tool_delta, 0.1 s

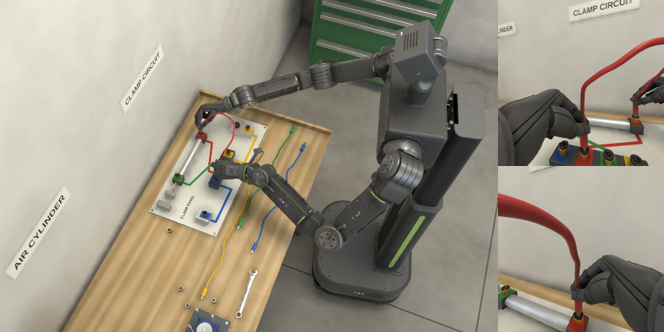R -199 1500 1091, -50 66 -56, -87 -35 35, 0, tips 13 33 106, 21 41 105, 5 46 106, -9 34 54, -18 33 48. L -125 1500 932, -39 67 63, 91 35 20, 0, tips 12 -33 105, 16 -44 106, 6 -45 106, -9 -34 53, -18 -33 48. Base. Camera 1600, -1 85 52, 100 1 0

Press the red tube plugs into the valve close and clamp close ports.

R495499505500499500500t504534482i495486493m498482489r500500499l501500498 L496500506500499500500t505467482i499517492m499517490r500500499l501500499 B500500500
